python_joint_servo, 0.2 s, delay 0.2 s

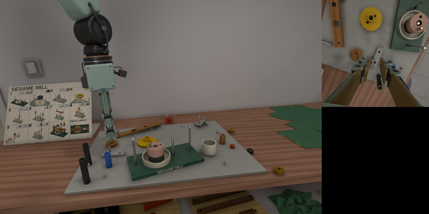R joints 42 31 126 -2 23 37, 466 -405 109, -1 -1 -100, -97 -23 1, 29. Torso joints 160. Base. Camera -128 -547 372, 95 -7 -30, -10 -99 -6
arm.servo_j([0.739, 0.537, 2.207, -0.042, 0.398, 0.639])
arm.gripper.move(0.029)
torso.move(0.160)
base.move(0.000, 0.000, 0.000)

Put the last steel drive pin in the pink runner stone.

arm.servo_j([0.724, 0.565, 2.224, 0.001, 0.353, 0.613])
